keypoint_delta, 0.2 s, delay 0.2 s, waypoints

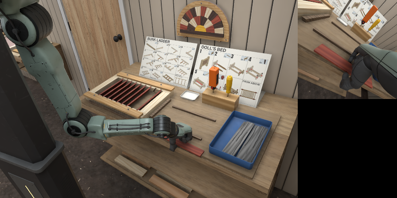R 56 813 788, 3 100 3, 66 -5 75, 29, tips 22 23 129, 22 89 130, 8 52 90, -13 49 80. Camera 1642, -7 56 83, 99 12 0

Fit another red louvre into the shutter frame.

R500500500506500506494501493t500506499i500493500m500500500r500500500
